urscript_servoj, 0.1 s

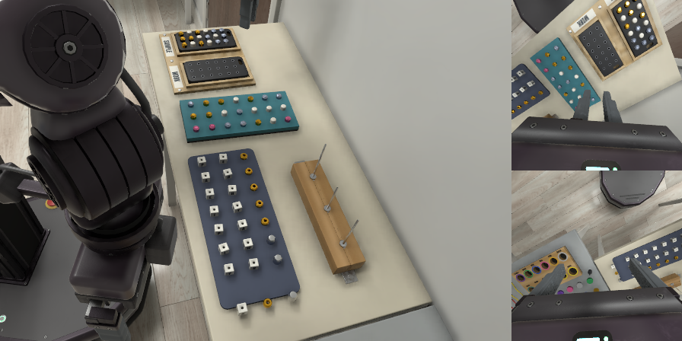R joints -20 126 25 120 -73 29 138, 405 -325 258, 0 0 -100, 0 100 0, 110. L joints 127 48 -133 106 -70 20 125, 476 269 186, 0 -1 -100, 30 95 -1, 21. Torso joints 732. Base. Camera 496 -490 693, 4 60 -80, 99 8 12
servoj([-0.3416, 2.1917, 0.4317, 2.0861, -1.2704, 0.5061, 2.4062]) # right
rq_move(0) # right
servoj([2.2233, 0.8325, -2.3200, 1.8467, -1.2223, 0.3474, 2.1822]) # left
rq_move(207) # left
set_torso([0.732])
set_base([0.000, 0.000, 0.0000])

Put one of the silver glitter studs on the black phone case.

servoj([-0.3428, 2.1930, 0.4323, 2.0860, -1.2702, 0.5058, 2.4070]) # right
servoj([2.2111, 0.9582, -2.3527, 1.8333, -1.2459, 0.2777, 1.9974]) # left
set_base([0.000, 0.000, -0.0003])
